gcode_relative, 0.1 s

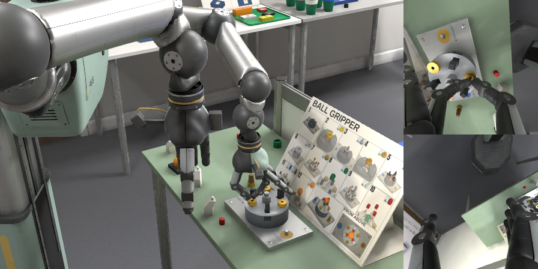R 361 -303 395, 0 0 -100, 0 100 0, 126, tips 0 -75 145, 23 74 147, 0 74 147, -23 74 147. L 481 82 99, 3 2 -100, -99 -15 -4, 0, tips 0 11 142, 23 -101 130, 0 -5 143, -23 -99 133. Base. Camera 440 -1092 897, -6 88 -46, 100 5 -4

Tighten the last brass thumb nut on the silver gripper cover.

T2 G91 G1 X0.1 Y0.0 Z-5.8 A0.0 B-0.3 C-0.5 S11.6
T2 M100 (index) 0.0 -1.0 -0.1
T2 M100 (ring) 0.0 -1.1 -2.0
